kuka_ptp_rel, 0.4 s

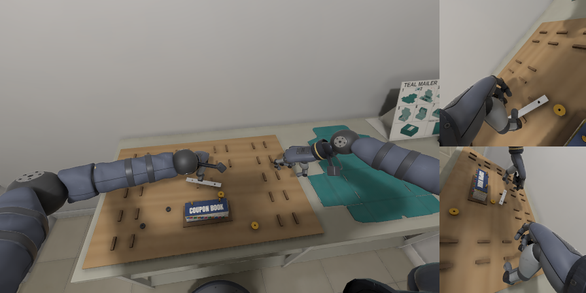R joints 47 72 -66 99 102 -46 -46, 478 -321 985, 0 0 -100, 52 85 0, 37, tips 15 11 113, 15 83 114, 6 43 74, -10 40 66, -21 39 59. L joints 66 23 -93 96 32 -63 68, 541 -3 959, 0 0 -100, -95 32 0, 17, tips 17 -24 106, 17 -70 107, 6 -43 74, -10 -40 66, -22 -39 59. Torso joints 839. Base. Camera 129 -11 1550, 67 -9 -73, -13 -99 0

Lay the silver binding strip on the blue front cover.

R: GRIP(37.3)
L: PTP_REL {A1 -5.57, A2 -2.00, A3 -1.15, A4 -6.78, A5 -5.45, A6 5.33, A7 0.55}
L: GRIP(17.6)
